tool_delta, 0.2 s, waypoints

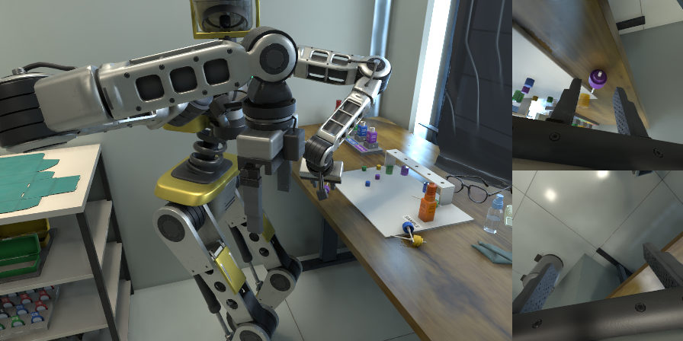R 12 282 471, 0 100 0, 38 0 92, 110. L 181 522 964, 21 77 60, -94 0 33, 41. Base. Camera 569, -2 44 90, 100 3 0

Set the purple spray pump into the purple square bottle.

R500500500 L500500524500500500500 B500500500
